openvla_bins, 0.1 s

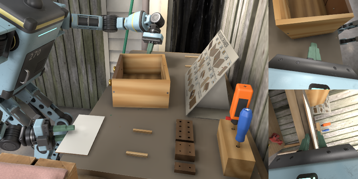R -228 156 835, 99 -8 13, -1 -89 -46, 27. L 82 -202 1300, -26 96 -12, -90 -19 39, 0. Base. Camera 551, 0 -89 -46

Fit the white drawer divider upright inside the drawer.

128 128 128 128 130 129 0 128 128 128 128 128 128 0 128 128 128
